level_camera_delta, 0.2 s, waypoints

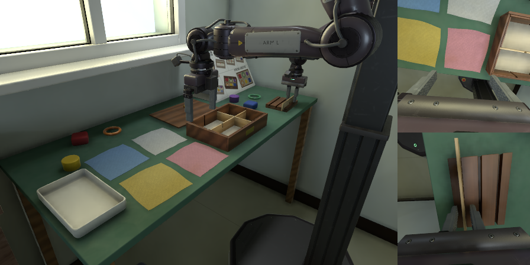R 471 444 1259, 0 100 0, -79 0 61, 24. L 8 301 745, 0 100 0, 59 0 81, 110. Base. Camera 482, 0 45 89, 100 0 0

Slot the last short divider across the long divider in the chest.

R500500500500500500476 L500500500500500500500 B500500500
